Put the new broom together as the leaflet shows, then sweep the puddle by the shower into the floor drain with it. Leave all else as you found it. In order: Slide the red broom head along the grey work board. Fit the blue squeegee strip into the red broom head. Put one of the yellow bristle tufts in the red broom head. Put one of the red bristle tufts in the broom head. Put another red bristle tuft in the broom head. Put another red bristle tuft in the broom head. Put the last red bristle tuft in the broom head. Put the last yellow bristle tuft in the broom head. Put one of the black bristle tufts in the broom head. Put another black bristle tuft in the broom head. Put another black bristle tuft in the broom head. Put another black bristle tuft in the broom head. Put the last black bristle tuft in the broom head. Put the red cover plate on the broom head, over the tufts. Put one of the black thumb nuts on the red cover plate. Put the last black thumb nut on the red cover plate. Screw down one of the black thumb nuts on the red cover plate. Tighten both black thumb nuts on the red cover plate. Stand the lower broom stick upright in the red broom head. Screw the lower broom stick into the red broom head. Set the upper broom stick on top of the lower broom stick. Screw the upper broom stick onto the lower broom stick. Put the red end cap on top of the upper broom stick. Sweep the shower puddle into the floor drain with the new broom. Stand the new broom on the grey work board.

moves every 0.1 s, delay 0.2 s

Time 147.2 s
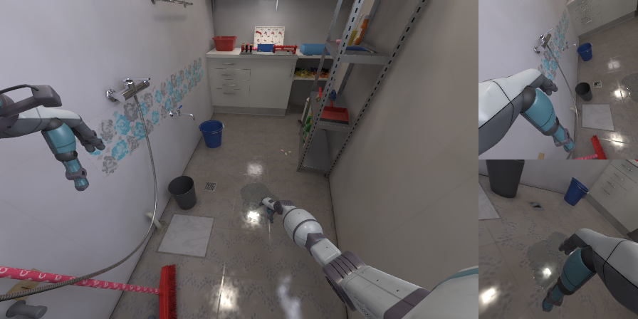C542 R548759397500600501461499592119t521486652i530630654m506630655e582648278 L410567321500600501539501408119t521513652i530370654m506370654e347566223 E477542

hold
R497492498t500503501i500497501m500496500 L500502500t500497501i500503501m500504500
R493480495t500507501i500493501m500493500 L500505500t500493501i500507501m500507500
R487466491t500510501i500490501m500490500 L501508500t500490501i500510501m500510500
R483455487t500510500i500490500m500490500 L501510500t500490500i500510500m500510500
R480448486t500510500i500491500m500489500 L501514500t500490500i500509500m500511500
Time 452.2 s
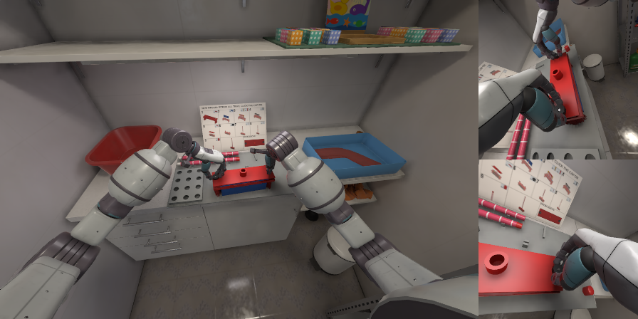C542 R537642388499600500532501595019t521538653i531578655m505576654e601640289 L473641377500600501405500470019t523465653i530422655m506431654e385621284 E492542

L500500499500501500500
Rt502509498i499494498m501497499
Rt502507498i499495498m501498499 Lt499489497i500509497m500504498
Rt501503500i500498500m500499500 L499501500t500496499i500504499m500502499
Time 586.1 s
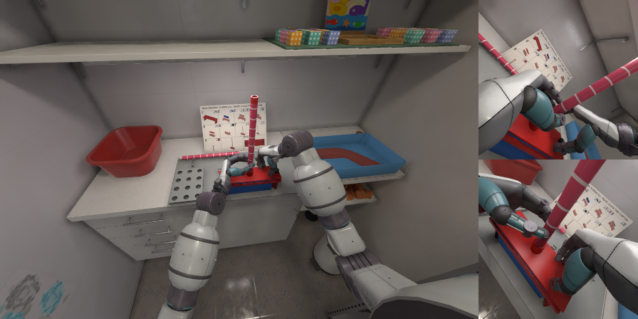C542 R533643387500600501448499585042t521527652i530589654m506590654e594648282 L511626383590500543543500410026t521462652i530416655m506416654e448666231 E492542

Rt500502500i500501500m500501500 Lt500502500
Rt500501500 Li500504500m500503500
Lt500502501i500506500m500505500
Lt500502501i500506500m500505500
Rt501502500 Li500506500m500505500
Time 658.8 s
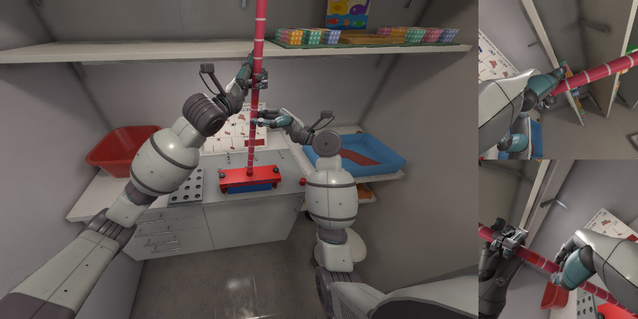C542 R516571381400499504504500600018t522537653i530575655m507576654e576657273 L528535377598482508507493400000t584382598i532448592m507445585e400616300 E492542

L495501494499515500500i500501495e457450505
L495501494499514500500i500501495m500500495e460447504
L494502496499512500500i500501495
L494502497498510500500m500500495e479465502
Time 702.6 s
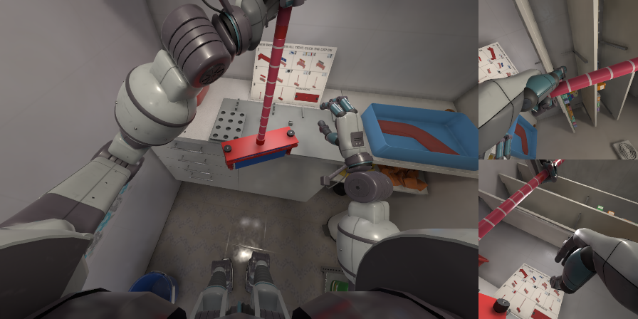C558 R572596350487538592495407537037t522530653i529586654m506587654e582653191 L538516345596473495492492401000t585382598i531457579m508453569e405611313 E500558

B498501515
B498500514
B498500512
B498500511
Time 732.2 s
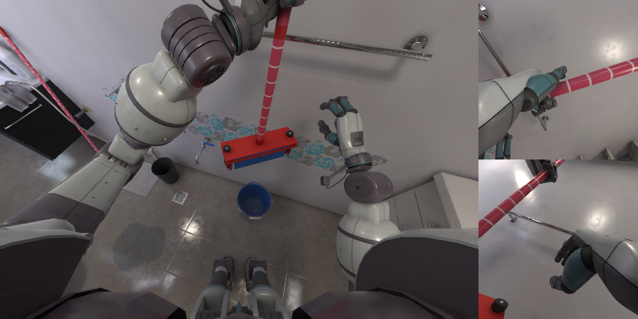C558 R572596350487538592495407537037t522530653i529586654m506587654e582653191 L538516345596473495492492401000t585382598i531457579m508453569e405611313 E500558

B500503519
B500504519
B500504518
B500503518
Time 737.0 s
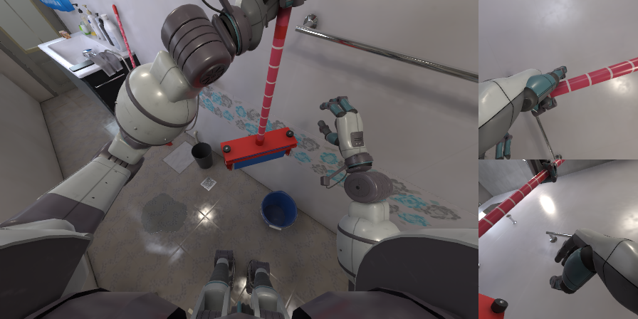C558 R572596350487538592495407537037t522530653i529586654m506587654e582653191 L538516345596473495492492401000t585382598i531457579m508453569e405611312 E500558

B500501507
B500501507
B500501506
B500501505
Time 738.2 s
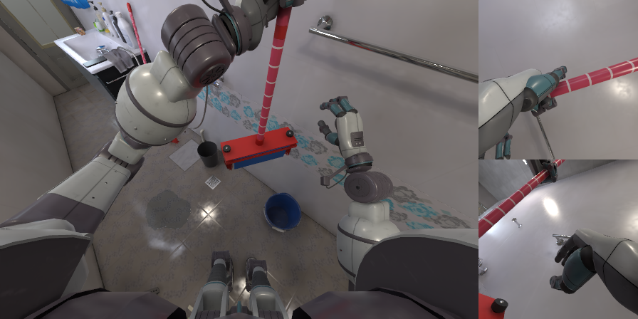C558 R572596350487538592495407537037t522530653i529586654m506587654e583653191 L538516345596473495492492401000t585382598i531457579m508453569e405611313 E500558

B509500518
B517500536
B524500549
B525500550
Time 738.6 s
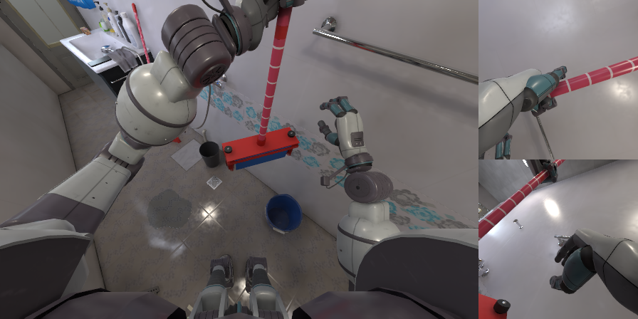C558 R572596351487537592495407537037t522530653i529586654m506587654e582653190 L538515345596473495492492401000t585382598i531457579m508453569e406611314 E500558

B520500538
B509500519
hold
Lm500497499 B499500501
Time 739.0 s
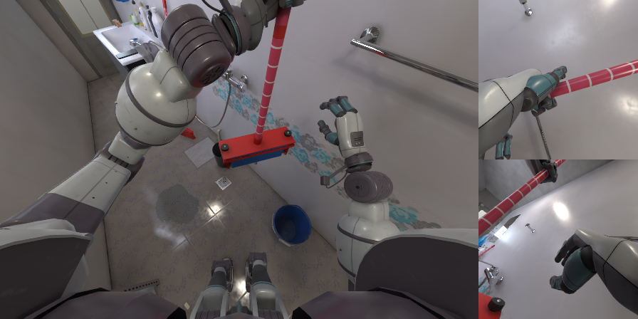C558 R572597350488538592495408538037t522530653i529586654m506587654e582653188 L538516345596474495492491401000t585383598i531457579m508453568e406611311 E500558

B501500503
B503500506
B505500508
B506500510
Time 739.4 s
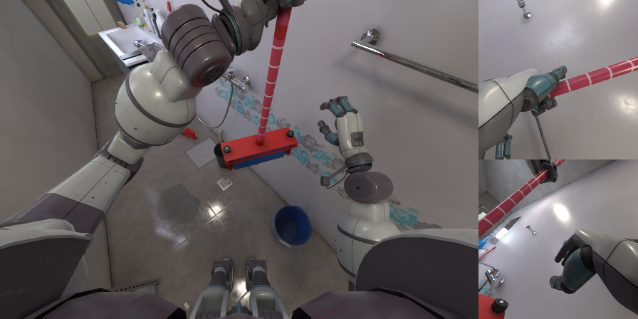C558 R572596351487537592495407537037t522530653i529586654m506587654e582653192 L538515345596473495492492401000t584382598i531457579m508453569e405611314 E500558

B506500511
B506500512
B506499514
B507499515
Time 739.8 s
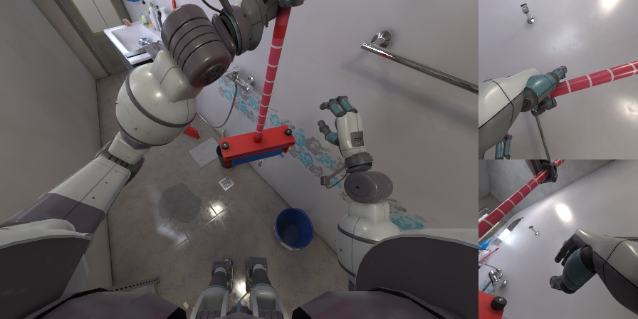C558 R572596350487538592495407537037t522530653i529586654m506587654e582653190 L538516345596473495492492401000t585382598i531457579m508452568e406611313 E500558

B508500516
B509500517
B509500518
B509500519
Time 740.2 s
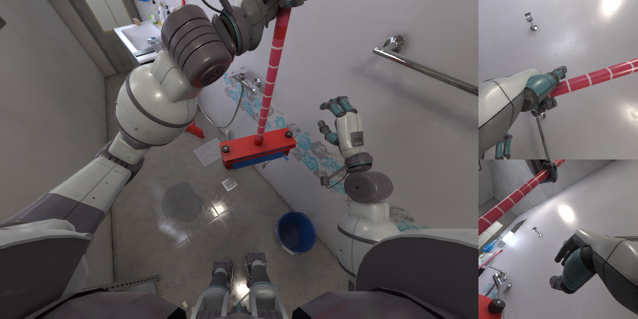C558 R572596350487538592495407537037t522530653i529586654m506587654e582653191 L538516345596473495492491401000t585382598i531457579m508453568e405611313 E500558

B509500519
B509500519
B509500519
B509500519
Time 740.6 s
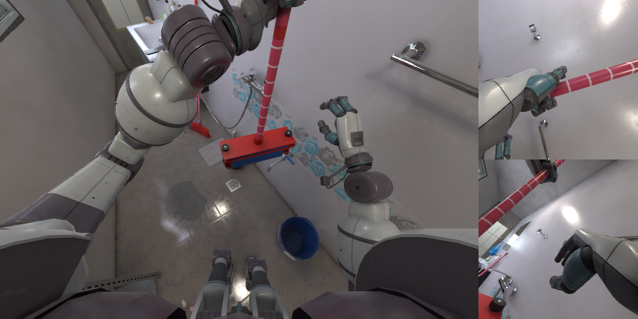C558 R572596350488538592495407537037t522530653i529586654m506587654e582653191 L538516345596473495492492401000t585382598i531457579m508453568e405611313 E500558

B509500518
B509500517
B509500517
B508499517
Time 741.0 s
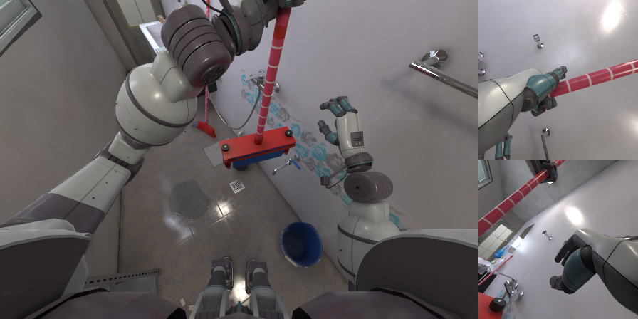C558 R572596350488538592495407537037t522530653i529586654m506587654e582653190 L538516345596473495492492401000t585382598i531457579m508453568e406611313 E500558

B507499516
B507500514
B506500512
B506500511
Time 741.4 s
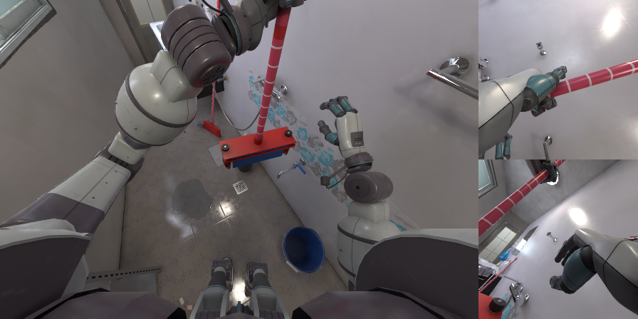C558 R572596350487538592495407537037t522530653i529586654m506587654e582653190 L538516345596473495492492401000t585382598i531457579m508453568e406611313 E500558

B505500510
B504500508
B503500506
B502500505
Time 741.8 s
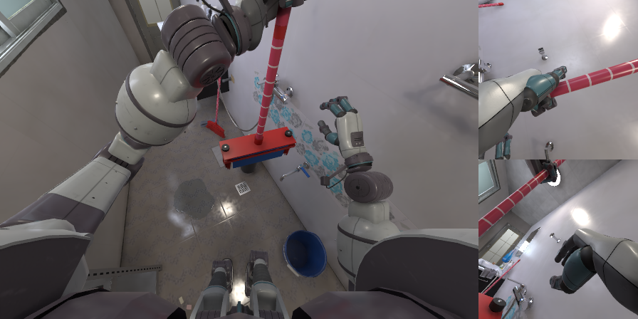C558 R572596350487538592495407537037t522530653i529586654m506587654e582653190 L538516345596473495492492401000t585382598i531457579m508453568e405611313 E500558

hold
hold
hold
B501500501
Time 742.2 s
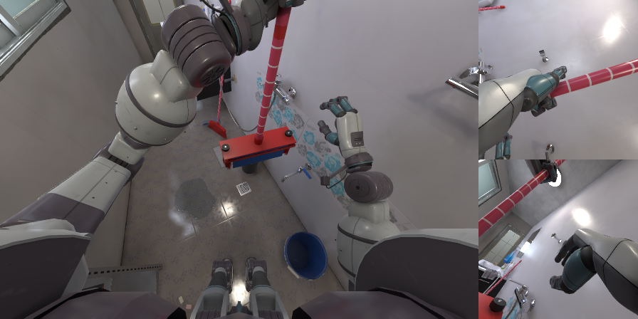C558 R572596350487538592495407537037t522530653i529586654m506587654e582653191 L538516345596473495492492401000t585382598i531457579m508453568e405611313 E500558

B501500502
B501500503
B501500503
B502500504
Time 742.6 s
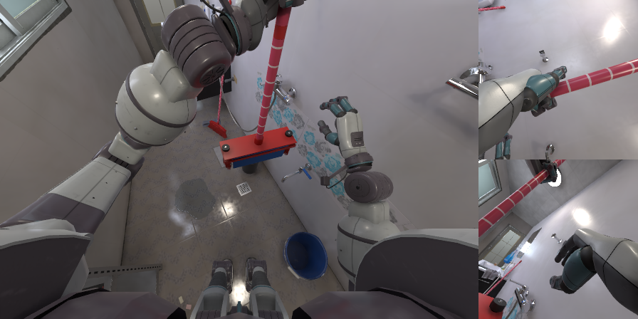C558 R572596350487538592495407537037t522530653i529586654m506587654e582653191 L538516345596473495492492401000t585382598i531457579m508453568e405611313 E500558

B502500504
B503500505
B503500505
B503500506
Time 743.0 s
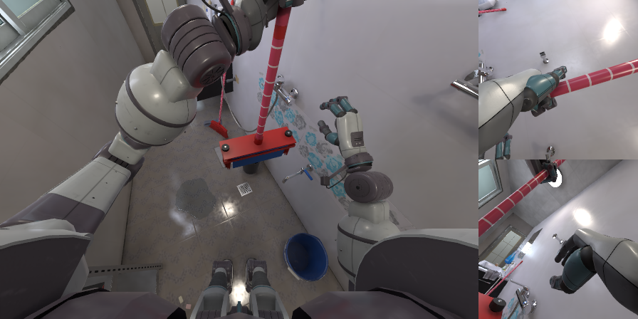C558 R572596350487538592495407537037t522530653i529586654m506587654e582653191 L538516345596473495492492401000t585382598i531457579m508453568e405611313 E500558

B503500506
B503500507
B503500507
B504499508
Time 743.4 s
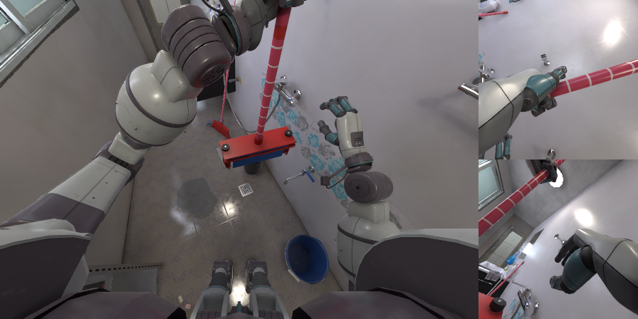C558 R572596350487538592495407537037t522530653i529586654m506587654e582653190 L538516345596473495492492401000t585382598i531457579m508453568e405611313 E500558

B504499508
B504500508
B504500508
B505500509
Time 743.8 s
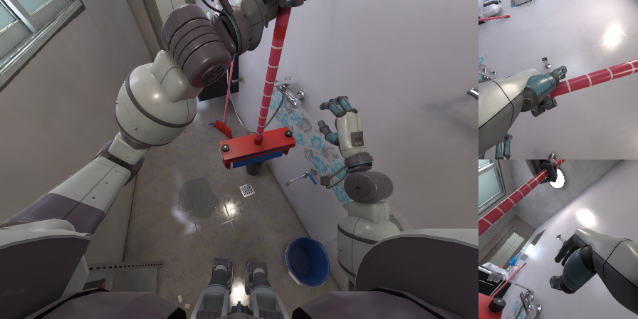C558 R572596350487538592495407537037t522530653i529586654m506587654e582653191 L538516345596473495492491401000t585382598i531457579m508453568e405611313 E500558

B505500510
B505500510
B504500509
B504500509
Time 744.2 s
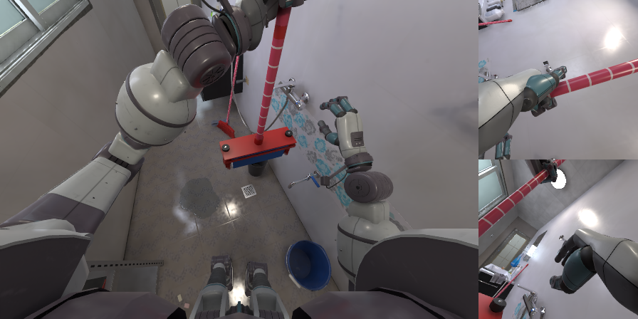C558 R572596350487538592495407537037t522530653i529586654m506587654e582653191 L538516345596473495492492401000t585382598i531457579m508453568e405611313 E500558

B505500510
B505500510
B505500510
B505500509
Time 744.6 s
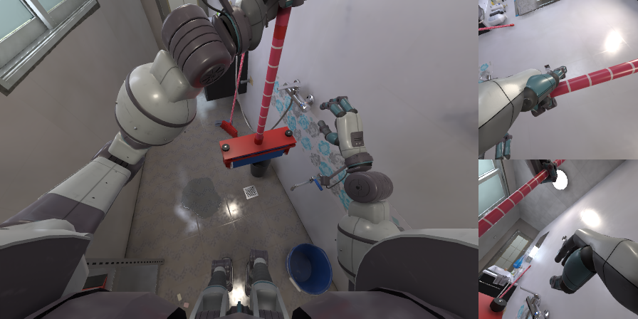C558 R572596350487537592495407537037t522530653i529586654m506587654e582653190 L538516345596473495492492401000t585382598i531457579m508453568e406611313 E500558

B505500509
B504500509
B504500509
B504500509
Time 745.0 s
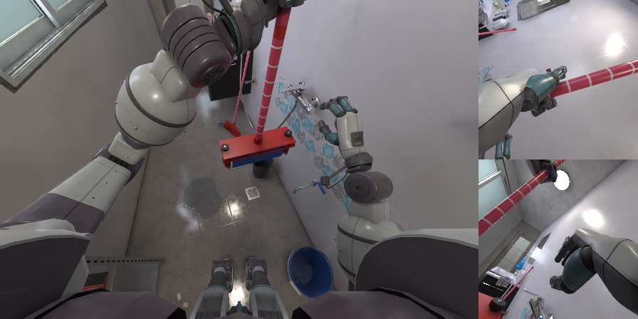C558 R572596350487538592495407537037t522530653i529586654m506587654e582653191 L538516345596473495492492401000t585382598i531457579m508453568e405611313 E500558

B504500509
B504499508
B504499507
B504500507
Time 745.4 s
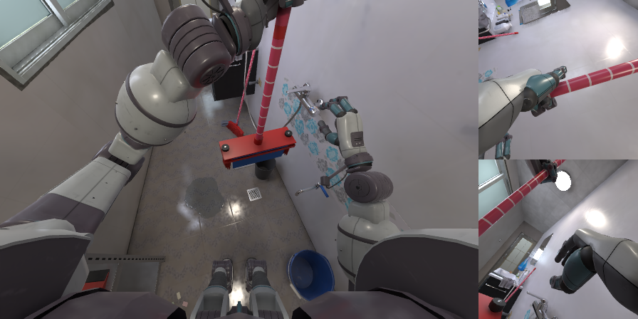C558 R572596350487538592495407537037t522530653i529586654m506587654e582653190 L538516345596473495492492401000t585382598i531457579m508453568e405611313 E500558

B503500507
B503500507
B503500506
B503500505
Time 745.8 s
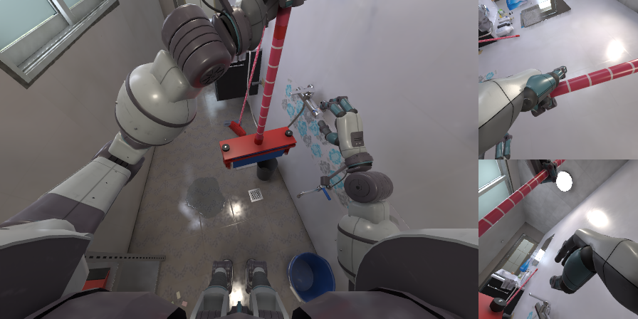C558 R572596350487538592495407537037t522530653i529586654m506587654e583653191 L538516345596473495492492401000t585382598i531457579m508453568e405611313 E500558

B502500504
B502500504
B502500504
B501500503
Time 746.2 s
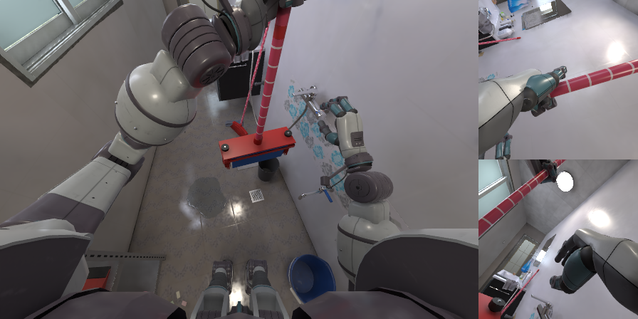C558 R572596350487538592495407537037t522530653i529586654m506587654e582653190 L538516345596473495492492401000t585382598i531457579m508453568e405611313 E500558

B501500502
B501500502
hold
B501500503
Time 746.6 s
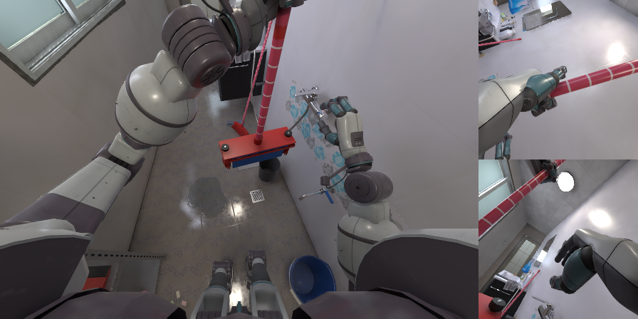C558 R572596350487538592495407537037t522530653i529586654m506587654e582653191 L538516345596473495492492401000t585382598i531457579m508453568e405611313 E500558

B507500514
B515500531
B521500543
B521500542
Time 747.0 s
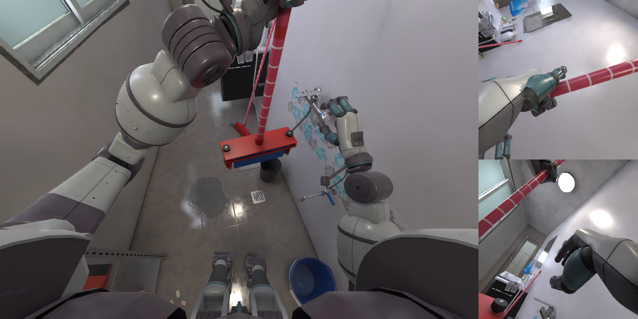C558 R572596351487537592495407537037t522530653i529586654m506587654e582653192 L538515345596473495492492401000t584382598i531457579m508453568e405612314 E500558

B515500528
hold
hold
hold
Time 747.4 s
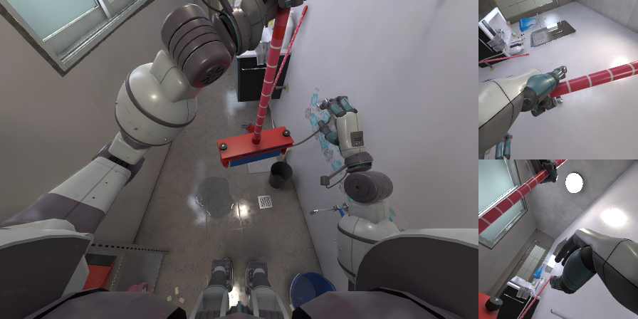C558 R572597350488538592495408538037t522530653i529586654m506587654e582653188 L538516345596473495492491401000t585382598i531457579m508453568e406611310 E500558

hold
hold
hold
hold
